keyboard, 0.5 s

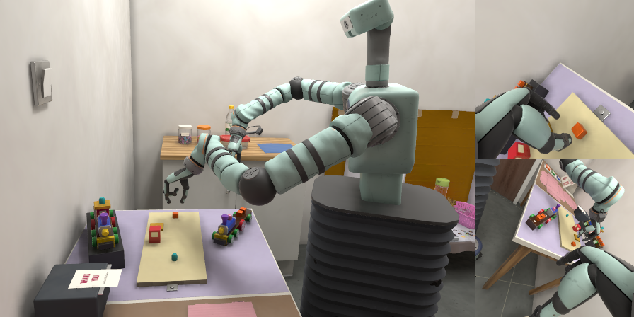R 7 404 1333, 1 100 2, -37 2 -93, 61, tips 13 -11 103, 13 89 104, 6 36 62. L -171 444 1058, 0 100 0, 99 0 15, 16, tips 12 -19 104, 13 -60 106, 6 -37 62. Base. Camera 517, 1 27 96, 100 -5 0

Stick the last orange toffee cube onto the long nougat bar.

R> x1 L> a1 f12 w2
